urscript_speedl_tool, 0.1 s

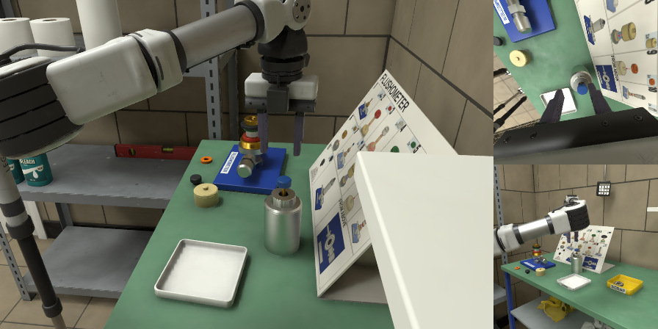R 56 282 592, 1 100 0, 97 -1 -24, 46. Base. Camera 477, -1 47 88, 100 1 0

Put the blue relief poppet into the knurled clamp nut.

speedl(in_tool([-0.070, 0.029, 0.060, 0.03, 0.00, -0.42]), a=5)
rq_move(148)
set_base([0.000, 0.000, 0.00])
